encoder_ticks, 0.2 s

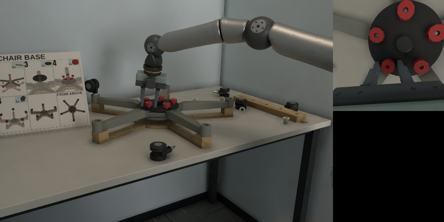R joints 6 70 31 39 -35 67 -107, 797 37 85, 16 -4 -99, -84 -54 -12, 39. Torso joints 460. Camera 75 974 427, 54 -79 -30, -82 -57 1
2117,2844,2400,2491,1655,2816,825,39,460

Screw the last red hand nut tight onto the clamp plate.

2119,2838,2398,2506,1654,2804,830,0,460
